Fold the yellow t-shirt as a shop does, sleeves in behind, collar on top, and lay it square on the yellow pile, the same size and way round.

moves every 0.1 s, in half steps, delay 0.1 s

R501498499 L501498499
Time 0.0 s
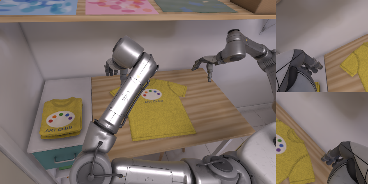C544 R602641440500600500452500588104t509490633i525612635m507613635r489613631e694614444 L487616384500600500548500412104t509510633i525388635m507387635r489387631e479614290

E510494
E535480
L504498498 E568462
E596446
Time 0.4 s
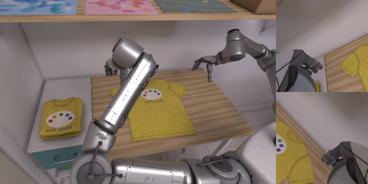C544 R602641440500600500452500588104t509490633i525612635m507613635r489613631e694614444 L487616384500600500548500412104t509510633i525388635m507387635r489387631e479614290

E606440
E595446
E564464
hold
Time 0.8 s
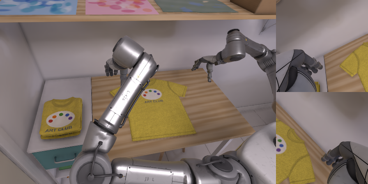C544 R602641440500600500452500588104t509490633i525612635m507613635r489613631e694614444 L488616384500600500548500412104t509510633i525388635m507387635r489387631e479614290

hold
hold
hold
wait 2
E499499
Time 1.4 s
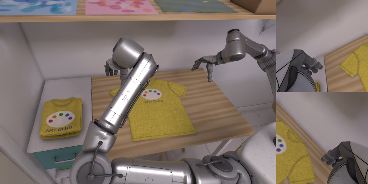C544 R602641440500600500452500588104t509490633i525612635m507613635r489613631e694614444 L488616384500600500548500412104t509510633i525388635m507387635r489387631e479614290

E484488
E456467
E421441
E393419
E379409
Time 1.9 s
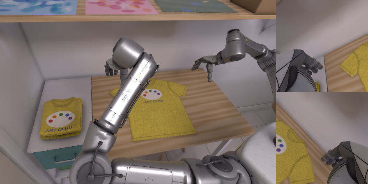C544 R602641440500600500452500588104t509490633i525612635m507613635r489613631e694614444 L488616384500600500548500412104t509510633i525388635m507387635r489387631e479614290

E385413
E409432
hold
hold
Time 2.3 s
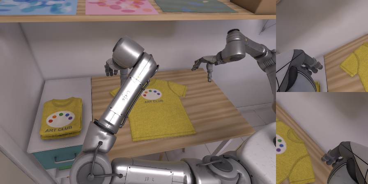C544 R602641440500600500452500588104t509490633i525612635m507613635r489613631e694614444 L488616384500600500548500412104t509510633i525388635m507387635r489387631e479614290

hold
hold
hold
hold
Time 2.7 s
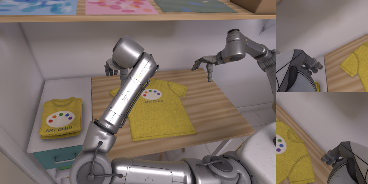C544 R602641440500600500452500588104t509490633i525612635m507613635r489613631e694614444 L488616384500600500548500412104t509510633i525388635m507387635r489387631e479614290

hold
E499504
E499523
E499554
E500588
E500612
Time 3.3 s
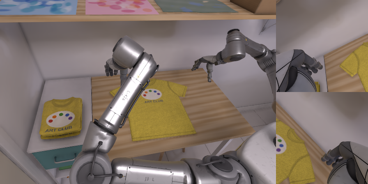C544 R602641440500600500452500588104t509490633i525612635m507613635r489613631e694614444 L488616384500600500548500412104t509510633i525388635m507387635r489387631e479614290

E500621
E500609
E500580
hold
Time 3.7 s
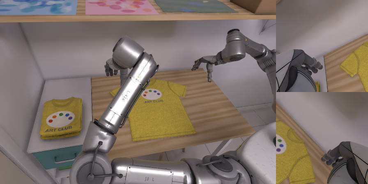C544 R602641440500600500452500588104t509490633i525612635m507613635r489613631e694614444 L488616384500600500548500412104t509510633i525388635m507387635r489387631e479614290

hold
hold
hold
hold
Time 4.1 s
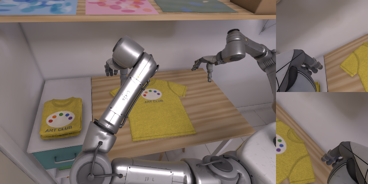C544 R602641440500600500452500588104t509490633i525612635m507613635r489613631e694614444 L488616384500600500548500412104t509510633i525388635m507387635r489387631e479614290

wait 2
B501504501
B504514503
B507529506
B511543509
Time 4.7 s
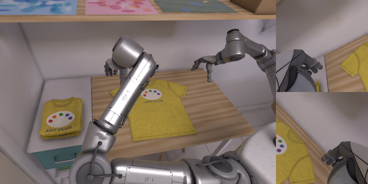C544 R601641440500600500452500588104t509490633i525612635m507613635r489613631e691614444 L486615384500600500548500412104t509510633i525388635m507387635r489387631e477614289

B513553512
B515558513
B514557513
B513551511
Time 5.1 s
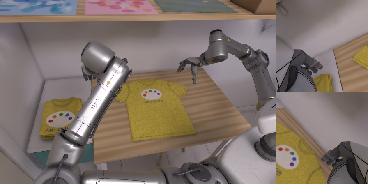C544 R575641433500600500449500586104t509490633i525612635m507613635r489613631e667614440 L462616373500600500551500414104t509510633i525388635m507387635r489387631e458614279

B510541509
B507526506
B503511503
L510494503
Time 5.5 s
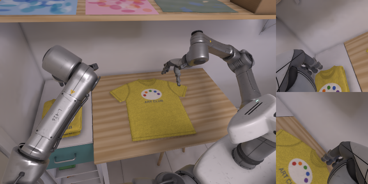C544 R554640426501600500447500585104t509490633i525612635m507613635r489613631e646614436 L443616364501600500553500415104t509510633i525388635m507387635r489387631e441614270

hold
hold
hold
hold
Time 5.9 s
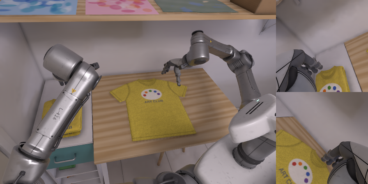C544 R555641427500600500447500585104t509490633i525612635m507613635r489613631e646614436 L444615364500600500553500415104t509510633i525388635m507387635r489387631e441614270

hold
hold
R496508502495504514500t500502501i500498501m500498500r500498500 L526506499500514500500t500498501i500502501m500502500r500502500
R488518503489506524500t501505501i500495501m500494500r500495500 L546518500500528500500t501495501i500505501m500506500r500506500
